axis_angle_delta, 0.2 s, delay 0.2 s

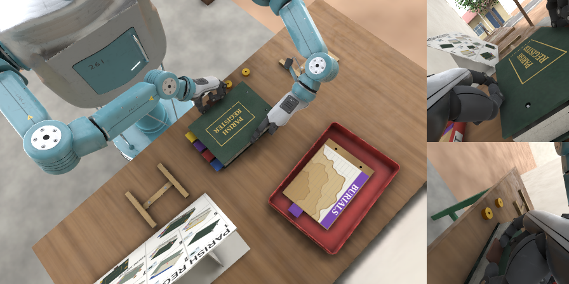R 420 167 857, 35 4 -94, -8 100 1, 17, tips 18 25 106, 19 69 107, 6 45 62. L 582 242 851, 1 -30 -95, -18 94 -30, 0, tips 33 -78 95, 29 -111 121, 5 -40 64. Base. Camera 807 -22 1711, -33 12 -94, 59 80 -10

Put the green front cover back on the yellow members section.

right position: 0.5 0.0 -0.1; rotation: -0.13 -0.71 -0.69 0.2; gripper: 0.2; thumb: -0.2 1.3 -0.4; index: 0.1 -1.4 -0.5; middle: 0.0 0.0 0.0
left position: -0.3 0.0 -0.2; rotation: -0.09 -0.14 -0.99 1.5; thumb: 0.0 0.0 0.0; index: 0.7 0.0 -0.1; middle: 0.0 0.0 0.0
base: 0.0 0.0 0.0
